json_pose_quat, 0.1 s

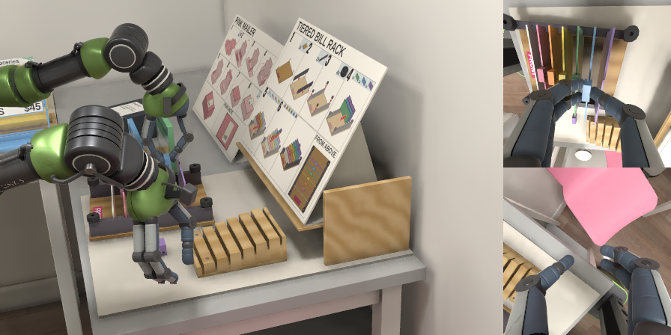R 486 -408 129, 18 -19 -97, -73 -69 0, 38, tips 0 -28 145, 12 27 146, -12 27 146. L 554 16 127, -8 0 -100, 99 -10 -8, 5, tips 0 11 144, 12 -12 146, -12 -12 146. Base. Camera 352 -1324 691, 25 88 -41, 95 -29 -5
{"right": {"position": [0.486, -0.408, 0.129], "rotation": [0.050, 0.911, -0.392, 0.119], "gripper": 0.038, "thumb": [0.000, -0.028, 0.145], "index": [0.012, 0.027, 0.146], "middle": [-0.012, 0.027, 0.146]}, "left": {"position": [0.554, 0.016, 0.127], "rotation": [0.026, -0.741, -0.670, 0.027], "gripper": 0.005, "thumb": [0.000, 0.011, 0.144], "index": [0.012, -0.012, 0.146], "middle": [-0.012, -0.012, 0.146]}, "base": [0.000, 0.000, 0.000]}

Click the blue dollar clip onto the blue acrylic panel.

{"right": {"thumb": [0.000, -0.027, 0.145], "middle": [-0.012, 0.026, 0.146]}, "left": {"position": [0.555, 0.016, 0.127], "rotation": [0.027, -0.741, -0.670, 0.030], "gripper": 0.000, "thumb": [0.000, -0.015, 0.129], "index": [0.012, 0.013, 0.133], "middle": [-0.012, 0.013, 0.133]}}
